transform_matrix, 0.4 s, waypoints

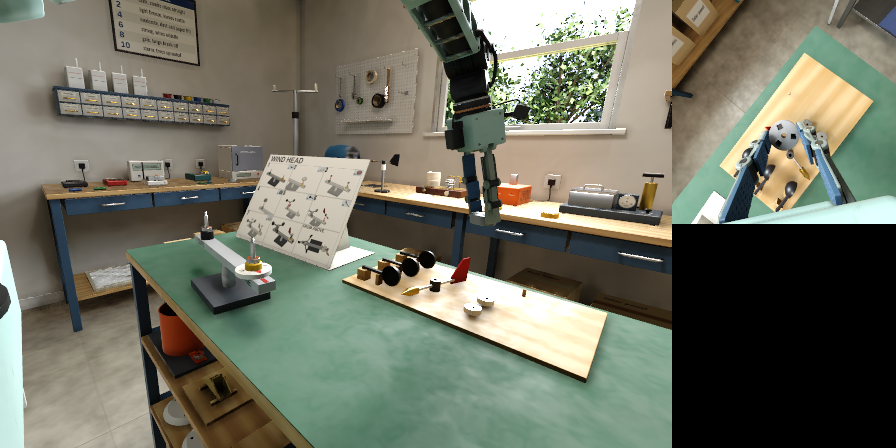R 762 -10 183, 20 -15 -97, -59 -81 0, 46. Base. Camera 122 -257 294, 68 70 -23, 72 -69 2
matrix: 0.782 -0.592 0.195 0.762 -0.574 -0.806 -0.147 -0.010 0.244 0.003 -0.970 0.183; gripper: 0.046
base: 0.000 0.000 0.000

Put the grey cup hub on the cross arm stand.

matrix: 0.726 -0.665 0.176 0.672 -0.645 -0.747 -0.161 0.105 0.239 0.004 -0.971 0.197; gripper: 0.036
